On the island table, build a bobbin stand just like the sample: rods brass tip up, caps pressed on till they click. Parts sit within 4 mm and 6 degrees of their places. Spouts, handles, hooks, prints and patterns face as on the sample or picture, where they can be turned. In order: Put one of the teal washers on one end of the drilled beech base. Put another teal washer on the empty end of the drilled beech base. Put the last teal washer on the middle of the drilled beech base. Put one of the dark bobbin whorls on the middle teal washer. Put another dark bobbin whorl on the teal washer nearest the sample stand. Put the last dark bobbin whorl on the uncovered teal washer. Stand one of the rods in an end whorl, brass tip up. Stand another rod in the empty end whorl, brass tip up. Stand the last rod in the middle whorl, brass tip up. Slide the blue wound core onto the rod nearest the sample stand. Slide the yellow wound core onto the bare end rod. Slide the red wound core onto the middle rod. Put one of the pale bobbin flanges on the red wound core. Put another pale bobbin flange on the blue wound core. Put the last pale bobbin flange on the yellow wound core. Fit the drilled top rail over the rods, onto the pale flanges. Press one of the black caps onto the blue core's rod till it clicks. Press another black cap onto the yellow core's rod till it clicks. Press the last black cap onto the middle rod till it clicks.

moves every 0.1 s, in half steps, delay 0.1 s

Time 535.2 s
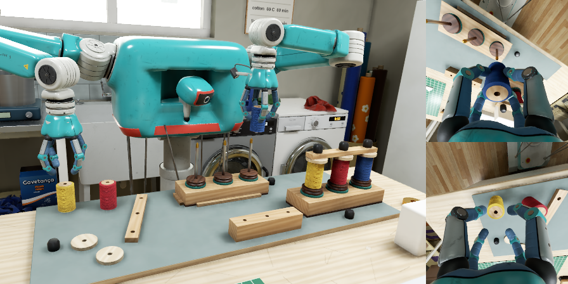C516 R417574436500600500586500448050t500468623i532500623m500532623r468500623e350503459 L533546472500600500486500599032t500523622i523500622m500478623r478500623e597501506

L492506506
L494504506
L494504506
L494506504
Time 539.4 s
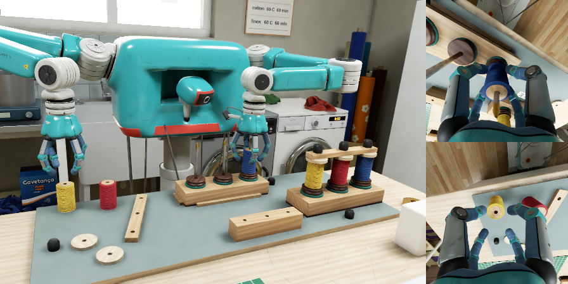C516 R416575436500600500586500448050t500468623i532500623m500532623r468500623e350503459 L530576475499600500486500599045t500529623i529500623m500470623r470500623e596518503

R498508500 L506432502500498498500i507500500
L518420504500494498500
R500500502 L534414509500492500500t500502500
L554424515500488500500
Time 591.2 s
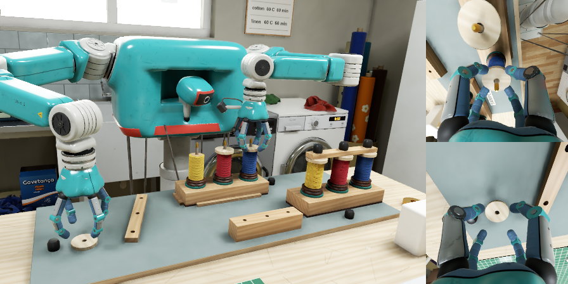C516 R439591399500600500580500440060t500463623i537500623m500537623r463500623e377524435 L530567474500600500417500556043t500527623i528500623m500471623r472500623e596515503

Li470503486r530503485
Li470503486r530503485
L500498502t500485494i479502492m500519493r521502492
L500496502t500496499i495501499m500505499r505501499
Lt500501500i501500500m500499500r499500500
L500496502t500502500i502500500m500498500r498500500
L500492502t500503500i503500500m500497500r497500500
L498482502t500505500i505500500m500495500r495500500
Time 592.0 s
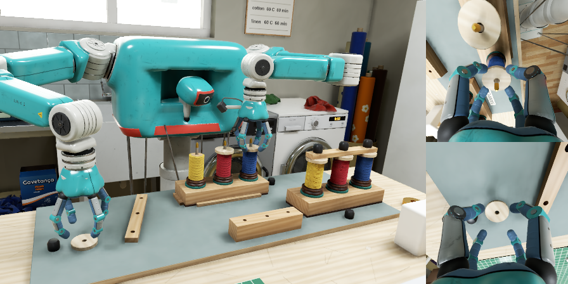C516 R439591399500600500580500440060t500463623i537500623m500537623r463500623e377524435 L530567474500600500417500556048t500530623i531500623m500469623r470500623e596515503

L502468502t500506500i505500500m500495500
L508450508t500504500m500497500
L516442514m500499500
L522456519
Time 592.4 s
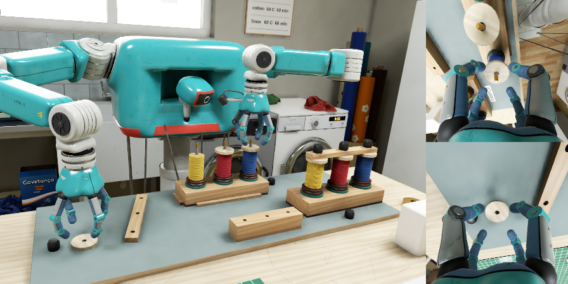C516 R439591399500600500580500440060t500463623i537500623m500537623r463500623e377524435 L531561475500600500417500556058t500535623i535500624m500464623r465500623e596511504

L523478521t500494500i493500500m500506500r507500500
L521492521t500492500m500507500
R500502502 L527500523t500493498i489500497m500510497r511500497
R498512502 L545512535t500496500i496500500m500504500r504500500
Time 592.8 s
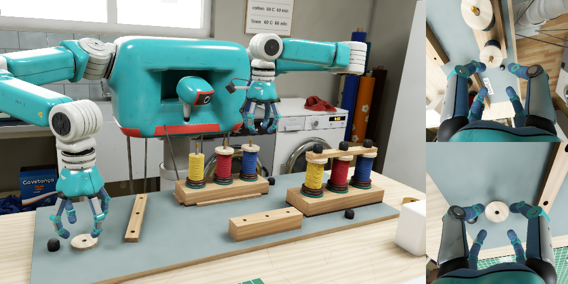C516 R439591399500600500580500440060t500463623i537500623m500537623r463500623e377524435 L536555479500600500417500556050t500531623i532500624m500468623r469500623e601507509

R498522504 L561524550t500495500i495500500m500504500r505500500
R498530504 L571538560t500497501
R498528502 L572548562t500497500i497500500m500504500
R500520502 L571554560500500500500t500493498i490500497m500510497r510500497
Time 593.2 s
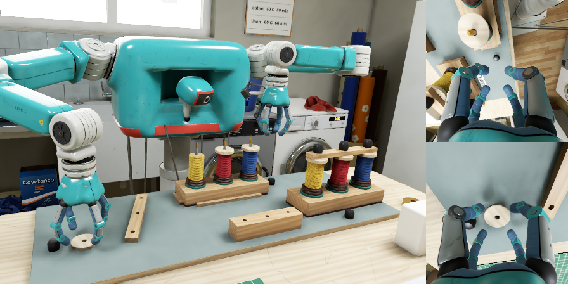C516 R439596400499600500580501440060t500463623i537500623m500537623r463500623e378527435 L548560489500600500417500556039t500525623i526500623m500473623r475500623e611510524

R500510502 L567554554t500499500i499500500m500500501r501500500
R500502502 L557548547m500500501e522496591
L545536539r496500501e514492576
L531524527e507498552
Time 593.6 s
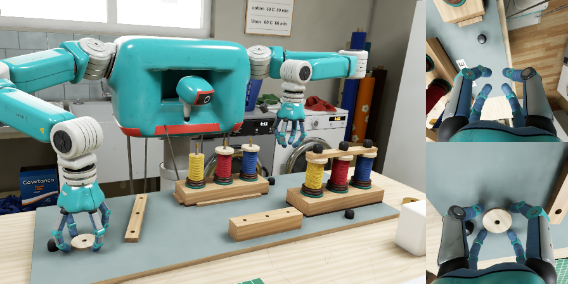C516 R439599400499600500580500440060t500463623i537500623m500537623r463500623e378528435 L563572501500600500417500556033t500523623i522500622m500477623r479500622e618512546

R498500502 L518514514e505500530
L506502504
hold
hold
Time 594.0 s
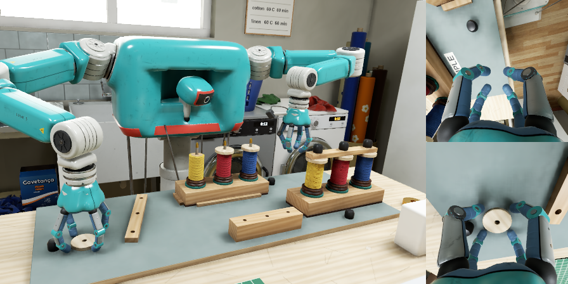C516 R439599400500600500580500440060t500463623i537500623m500537623r463500623e378528435 L568576505500600500417500556035t500524623i524500623m500476623r476500623e619511554

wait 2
R498498502t500504500i496500500m500496500r504500500
Rt500505500i495500500m500495500r505500500
hold
Rt500505500i495500500m500495500r505500500
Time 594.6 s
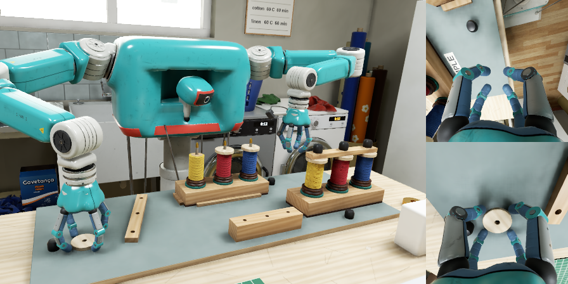C516 R439599400500600500580500440057t500466623i535500623m500536623r466500623e378528435 L568576505501600500417500556035t500524623i524500623m500476623r476500623e619511554

Rt500505500i495500500m500495500r504500500
Ri495500500m500495500r504500500
Ri498500500r499500500
Rt500499500i501500500m500494500
hold
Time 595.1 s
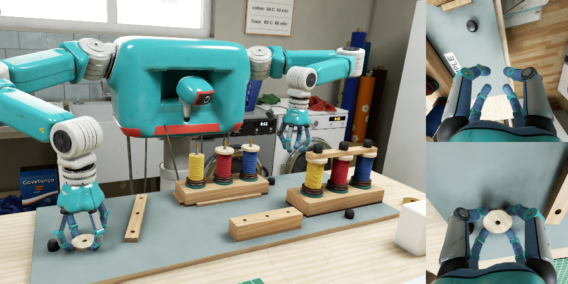C516 R439599400500600500580500440049t500471623i530500623m500533623r469500623e378528435 L568576505501600500417500556035t500524623i524500623m500476623r476500623e619511554

Rm500494500
Rm500493499
Ri499500500
Rt500501500m500497499r501500500
Rt500510497i487500496m500487496r512500497
Rt500517493i476500490m500476490r523500491
Rt500522491i470500486m500469485r529500487
R500498500
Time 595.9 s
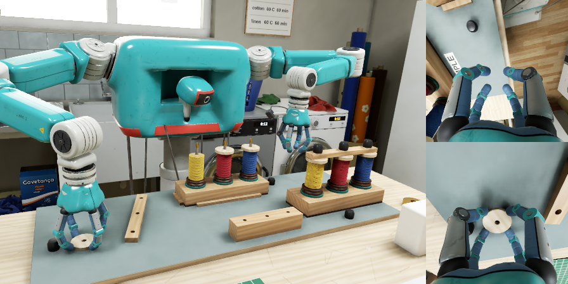C516 R438599400500600500580500440045t500471623i529500623m500530623r471500623e378528435 L568576505501600500417500556035t500524623i524500623m500476623r476500623e619511554

Rt500520491i473500487
hold
hold
R500490502
R502480504
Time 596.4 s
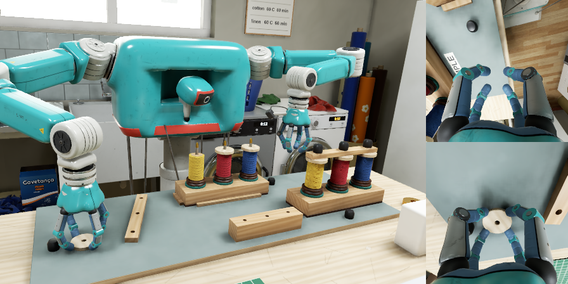C516 R438599400499600500580500440044t500472623i528500622m500529623r471500622e378528435 L568576505501600500417500556035t500524623i524500623m500476623r476500623e619511554

R514468514
R525460527
R541454541
R553450555
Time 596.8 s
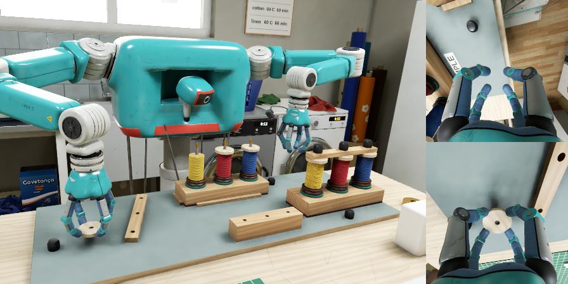C516 R443592404500600500580500440044t500472623i528500622m500529623r471500622e378526435 L568576505501600500417500556035t500524623i524500623m500476623r476500623e619511554

R560448564
R566444566
R568444568
R568444570e559478479
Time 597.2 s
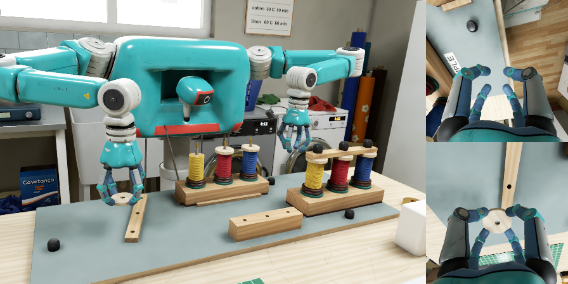C516 R457581418500600500580500440044t500472623i528500622m500529623r471500622e385523432 L568576505501600500417500556035t500524623i524500623m500476623r476500623e619511554

R568444570e562480482
R566446568e568480484
R566444568e574480486
R566444568500498502500
